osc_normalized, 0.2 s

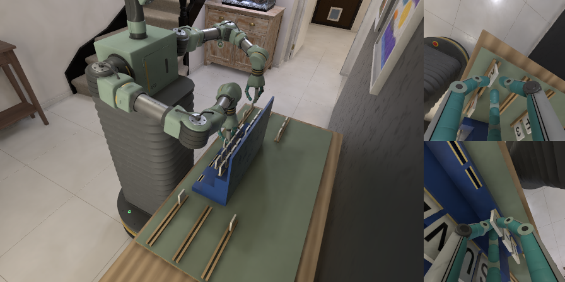R 404 68 79, 5 0 -100, -52 86 -2, 4, tips 0 -9 146, 12 6 148, -7 2 146. L 390 441 88, 5 0 -100, 50 86 2, 20, tips 0 18 146, 15 -9 146, -15 -9 146. Base. Camera 704 -700 804, -33 67 -67, 88 48 4

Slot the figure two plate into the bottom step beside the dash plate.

[0.000, 0.000, 0.000, 0.000, 0.000, 0.000, 0.87, 0.000, -0.027, 0.006, 0.030, 0.012, 0.006, -0.028, 0.013, 0.006, 0.000, 0.000, 0.000, 0.000, 0.000, 0.000, 0.73, 0.000, 0.000, 0.000, 0.000, 0.000, 0.000, 0.000, 0.000, 0.000, 0.000, 0.000, 0.000]
